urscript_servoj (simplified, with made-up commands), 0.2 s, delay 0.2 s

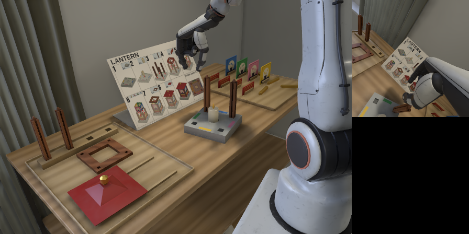R joints 44 11 99 22 54 -78, 562 -335 241, 2 0 -100, 100 -1 2, 20, tips 21 37 176, 22 96 178, 9 61 105, -14 58 94, -30 55 84. Torso joints 474. Base. Camera 38 517 585, 51 -71 -49, -83 -56 -6
servoj([0.7730, 0.1972, 1.7220, 0.3754, 0.9469, -1.3546])
rq_move(218)
set_thumb([0.021, 0.037, 0.176])
set_index([0.022, 0.096, 0.178])
set_middle([0.009, 0.061, 0.105])
set_ring([-0.014, 0.058, 0.094])
set_little([-0.030, 0.055, 0.084])
set_torso([0.474])
set_base([0.000, 0.000, 0.0000])

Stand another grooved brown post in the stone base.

servoj([0.5649, 0.1584, 1.7477, 0.2734, 0.8153, -1.0145])
set_index([0.021, 0.095, 0.177])
set_middle([0.009, 0.062, 0.104])
set_base([0.000, 0.000, -0.0001])
